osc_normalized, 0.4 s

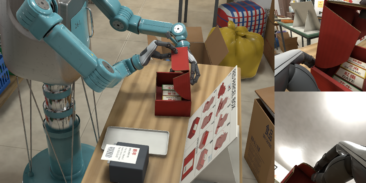R 508 28 203, 98 15 -13, 13 2 99, 0, tips 16 38 124, 22 51 125, 6 51 125. L 539 87 50, -29 -63 -72, -91 42 0, 94, tips 15 7 124, 21 -101 125, 4 -101 125. Base. Camera 660 -1488 1020, -16 82 -55, 98 20 0

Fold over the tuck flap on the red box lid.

[-0.001, 0.003, -0.021, 0.001, -0.017, 0.001, 0.99, 0.006, 0.005, 0.004, 0.000, 0.000, 0.000, -0.004, 0.006, 0.007, 0.000, 0.000, 0.000, 0.000, 0.000, 0.000, -0.94, 0.000, 0.000, 0.000, 0.000, 0.000, 0.000, 0.000, 0.000, 0.000, 0.000, 0.000, 0.000]
